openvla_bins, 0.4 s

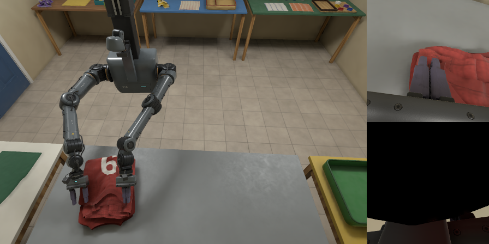R -534 411 1053, 15 99 -3, 98 -15 12, 48. L -290 401 1041, 5 100 -7, -100 4 -3, 6. Base. Camera 1937, 0 -65 -76

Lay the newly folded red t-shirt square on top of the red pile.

128 129 129 127 127 129 112 128 128 128 128 128 128 8 128 128 128
